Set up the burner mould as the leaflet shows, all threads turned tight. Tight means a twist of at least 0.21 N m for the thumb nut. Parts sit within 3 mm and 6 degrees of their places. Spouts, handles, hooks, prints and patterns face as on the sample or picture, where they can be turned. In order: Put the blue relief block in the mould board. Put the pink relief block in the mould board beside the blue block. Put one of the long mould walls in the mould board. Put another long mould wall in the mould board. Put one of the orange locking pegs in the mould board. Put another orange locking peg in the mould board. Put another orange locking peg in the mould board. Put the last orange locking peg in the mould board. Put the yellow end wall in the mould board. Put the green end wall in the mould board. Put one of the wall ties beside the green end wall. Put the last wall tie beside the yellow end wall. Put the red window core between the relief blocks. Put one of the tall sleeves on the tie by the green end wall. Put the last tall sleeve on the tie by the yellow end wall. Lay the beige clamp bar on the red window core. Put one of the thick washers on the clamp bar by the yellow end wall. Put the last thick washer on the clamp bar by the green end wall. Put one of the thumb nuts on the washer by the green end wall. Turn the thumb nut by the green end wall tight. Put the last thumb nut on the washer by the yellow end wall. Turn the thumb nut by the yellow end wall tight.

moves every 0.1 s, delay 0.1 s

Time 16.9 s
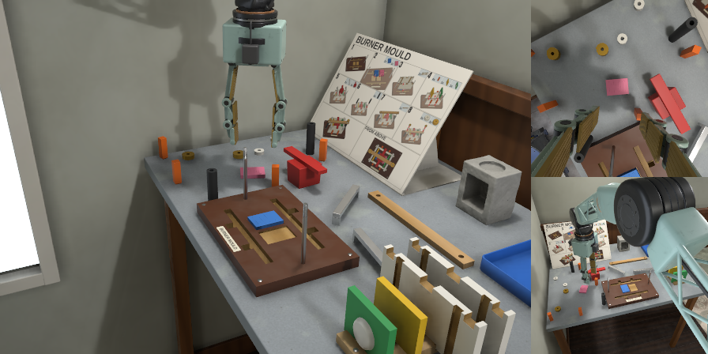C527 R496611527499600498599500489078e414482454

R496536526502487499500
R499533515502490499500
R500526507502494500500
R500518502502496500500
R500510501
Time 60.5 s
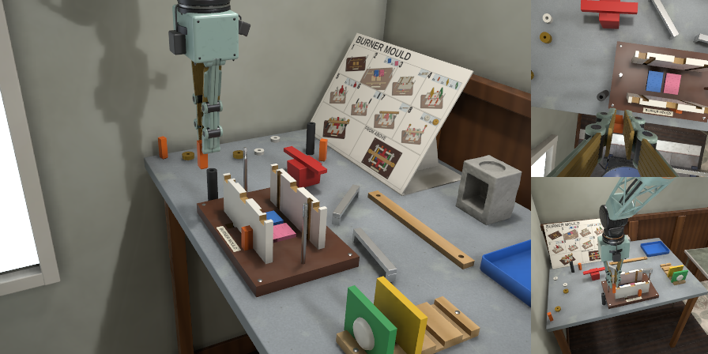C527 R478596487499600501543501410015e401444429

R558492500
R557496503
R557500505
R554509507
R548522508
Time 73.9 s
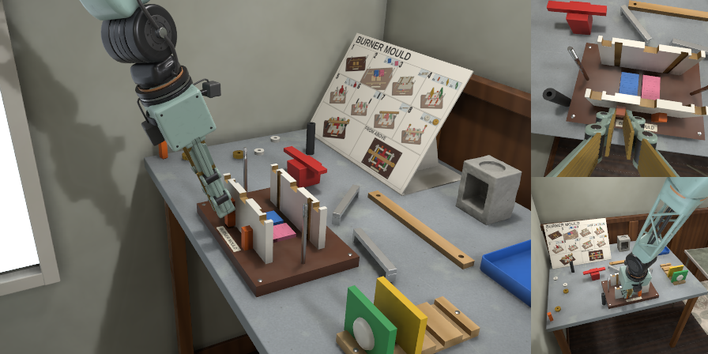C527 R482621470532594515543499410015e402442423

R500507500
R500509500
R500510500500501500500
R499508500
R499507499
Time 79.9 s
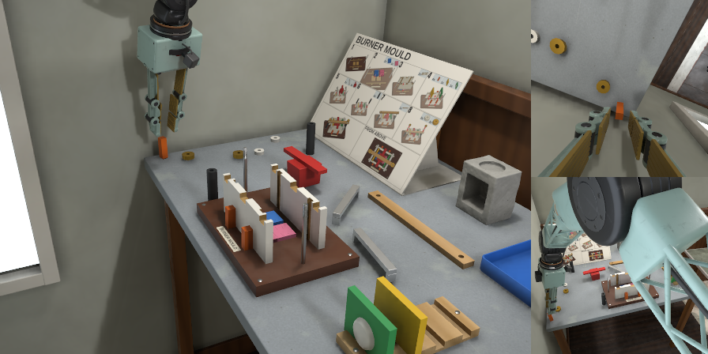C527 R441616557483597519424500435036e392469466

hold
R500506500
R500512500
R500518500
R500518500
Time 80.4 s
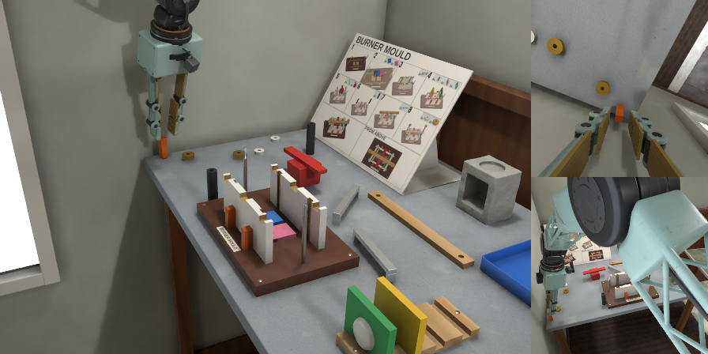C527 R441619557483597519424500435036e392469466

R500516500
R500513500
R500508500
R500505500
R500502500
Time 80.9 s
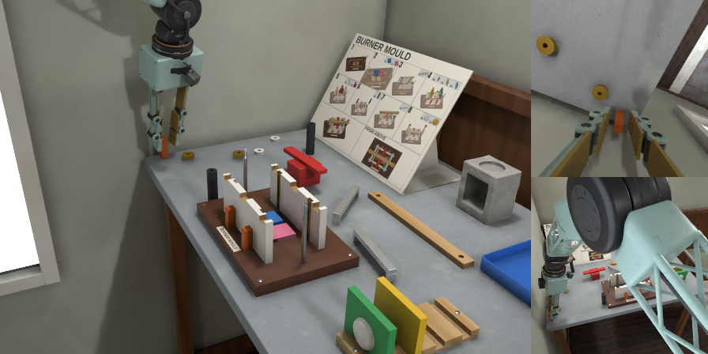C527 R441626557483597519424500435036e394474468

R500501500500499500464
R500501500
R500500500500500500500
R500500500
hold
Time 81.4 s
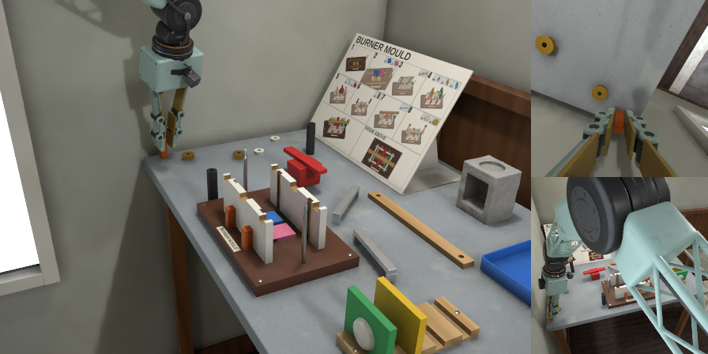C527 R441627557483597519425500434016e394474468

hold
R500499499
R500491498500499500500
R500482493500498500500
R502475476500495500500
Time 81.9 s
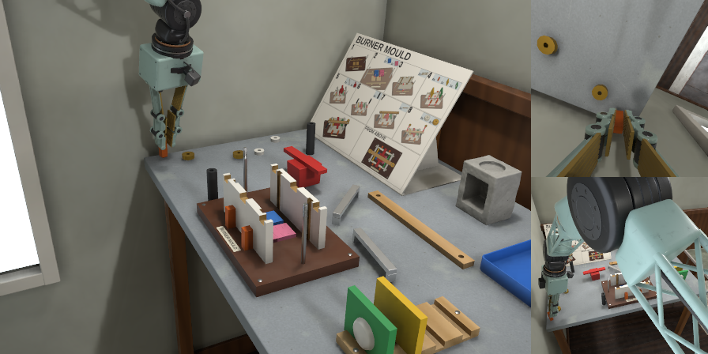C527 R441624556483597519425500434015e394473467

R504475459500493501500
R508477448500491501500
R510480446499489501500
R513483446497488501500
R516484447497487501500
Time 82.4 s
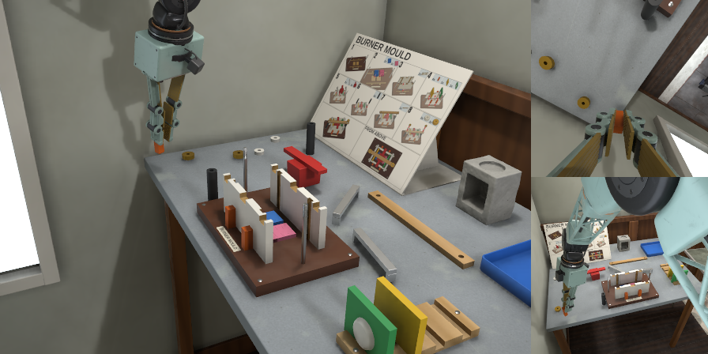C527 R444613533481596519436502423015e395458454

R520485447497486501500
R524485449498485501500
R528485451498484501500
R532486454498484501500
R536486457498484501500
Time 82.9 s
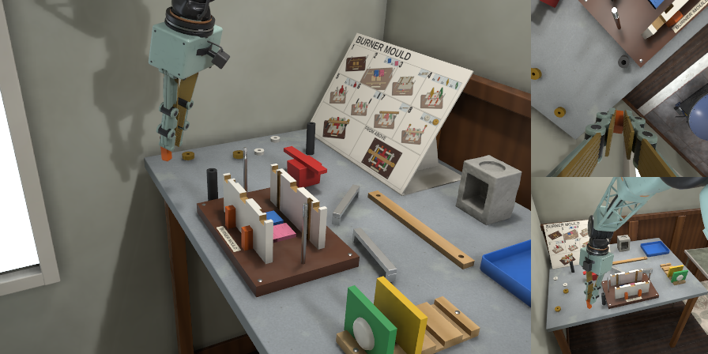C527 R455605507477597512458501409015e401451439

R540487459498483500500
R543488462498483500500
R545488465499484500500
R548489469499484499500
R551490472499484499500
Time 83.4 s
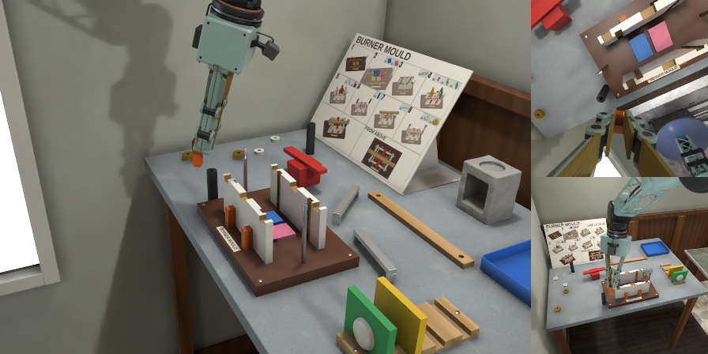C527 R476597487474596505486501401015e411455430

R553492477499485499500
R555494479499486499500
R555495482499487499500
R556497484499487499500
R554500488500488499500
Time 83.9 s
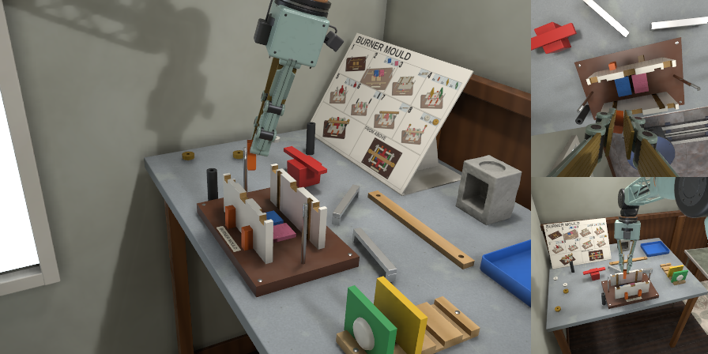C527 R504593475473596497511500401015e426471426

R551502491500490499500
R543507493500492499500
R535513496499493499500
R529518497499493499500
R524523498499493499500
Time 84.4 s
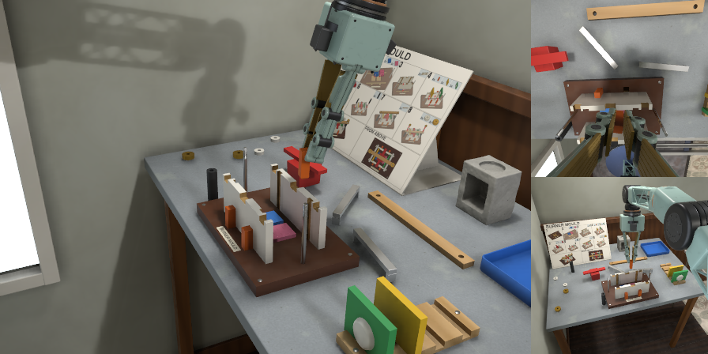C527 R526595471474596493528500404015e441500426

R514536498500492499500
R505546499500491499500
R501544500500492499500
R501534501500494499500
R501521500500496499500
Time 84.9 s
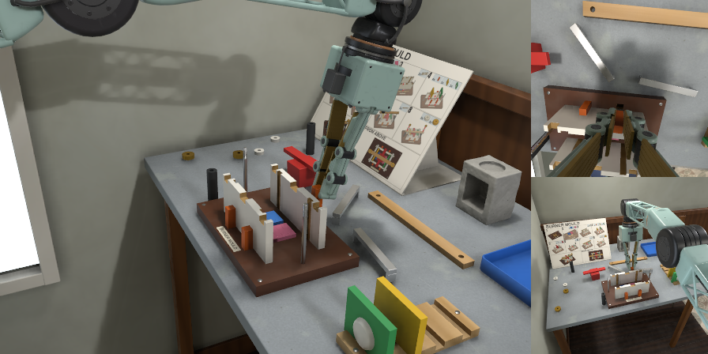C527 R531614471475596489541500409015e446519428

R500512500
R500505500501499499500
hold
hold
R499501500
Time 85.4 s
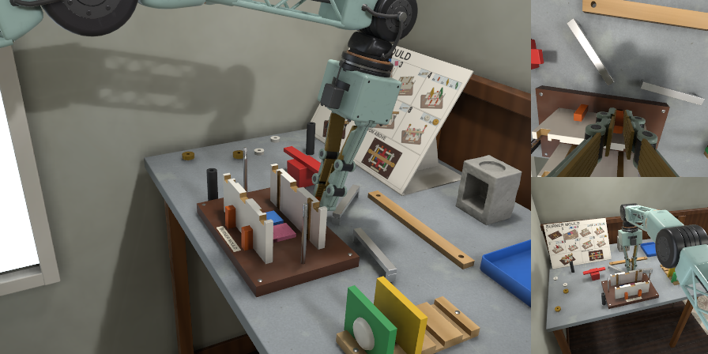C527 R531619471477597489544500410015e446519429

R497502499
R497504499
R497505499
R498507499
R499507500
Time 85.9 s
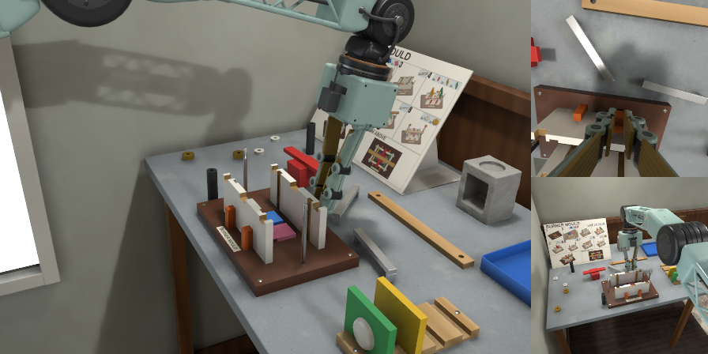C527 R530620470477597489544500410015e445517429

R501507500
R500508500
R500509500
R500509500
R500508500
